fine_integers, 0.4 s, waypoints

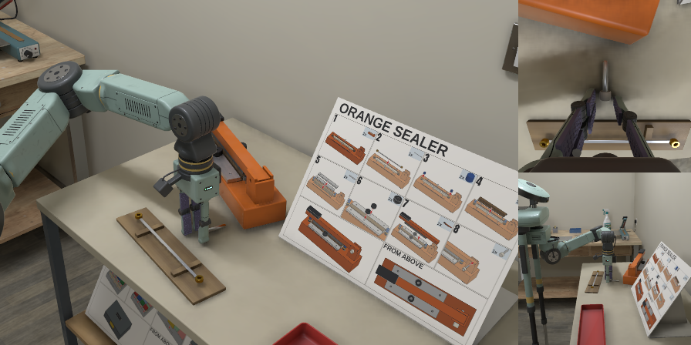R 583 -220 861, 1 0 -100, -18 -98 0, 29. Base. Camera -86 -970 1630, 63 56 -53, 68 -73 3
58274,-21961,86146,31251,-2858,94,2950,0,0,0

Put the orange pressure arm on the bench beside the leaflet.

58541,-21784,90019,31253,-2866,113,2954,-58,2,1
